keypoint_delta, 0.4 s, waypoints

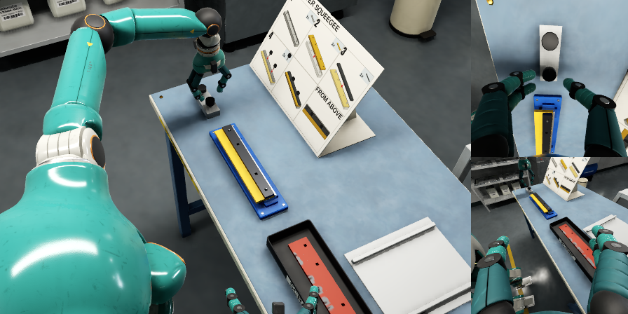R 70 877 401, 5 45 89, 100 -2 -4, 126, tips 0 -75 146, 12 74 147, -12 74 147. L -67 1037 1093, -1 100 1, 91 0 42, 43, tips 0 30 146, 12 -29 146, -12 -29 146. Base. Camera 1120, 0 77 63, 100 -1 0

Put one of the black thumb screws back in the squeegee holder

R500500500 L503534500502501502493500498t500501500i500499500m500499500
